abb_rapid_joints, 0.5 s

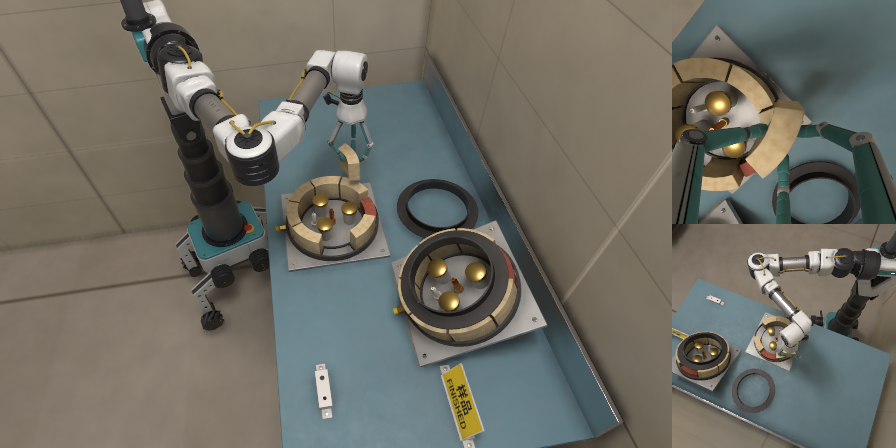R joints 81 87 -79 131 90 -91 47, 405 -418 173, 0 0 -100, 100 -5 0, 36, tips 0 -28 199, 19 10 199, -20 11 198. Torso joints 376. Base. Camera -58 -1292 1086, 26 57 -78, 89 -45 -4
MoveAbsJ [81.3,87.5,-79.2,131.1,89.6,-90.8,46.7], vmax, fine, tool0;
g_MoveTo 35.8;
Set_thumb [0.0,-28.4,198.8];
Set_index [19.1,10.3,198.6];
Set_middle [-20.1,10.8,198.4];
Set_torso [375.6];
Set_base [0.0,0.0,0.0];

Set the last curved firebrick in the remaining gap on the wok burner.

MoveAbsJ [84.1,102.1,-83.6,131.3,90.2,-88.5,77.3], vmax, fine, tool0;
g_MoveTo 20.4;
Set_thumb [0.0,-2.3,191.3];
Set_index [-0.4,-10.8,188.5];
Set_middle [-1.1,-8.1,189.4];
Set_torso [378.2];
Set_base [-0.1,0.0,0.0];
